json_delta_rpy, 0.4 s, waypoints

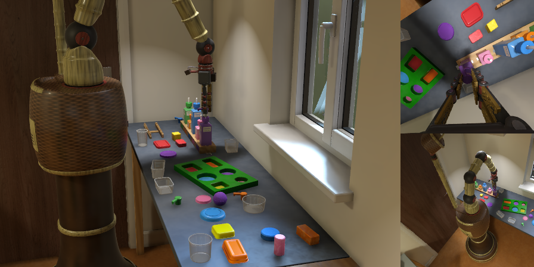R 561 -20 979, 1 0 -100, 50 87 0, 23. Camera -247 -2188 1633, 32 89 -32, 94 -34 0

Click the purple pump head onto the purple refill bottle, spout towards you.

{"arm": {"position": {"x": -0.9, "y": 0.2, "z": -11.9}, "grip": 0.11}}
